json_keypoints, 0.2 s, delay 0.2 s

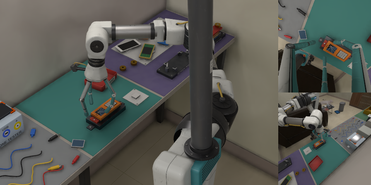R 554 -260 80, 1 10 -100, -11 -99 -10, 74, tips 0 -43 200, 37 21 200, -38 22 200. Camera -267 786 1248, 40 -66 -63, -85 -53 2
{"arm": {"points": [553.0, -271.1, 199.3, 558.8, -213.2, 84.4, 548.9, -305.9, 75.3], "thumb": [0.0, -43.4, 199.7], "index": [37.1, 21.3, 199.8], "middle": [-37.6, 21.8, 199.7]}}

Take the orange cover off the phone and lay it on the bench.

{"arm": {"points": [552.4, -271.6, 197.5, 558.2, -213.8, 82.5, 548.3, -306.6, 73.6], "thumb": [0.0, -43.7, 199.8], "index": [37.4, 21.4, 199.8], "middle": [-37.4, 22.2, 199.8]}}
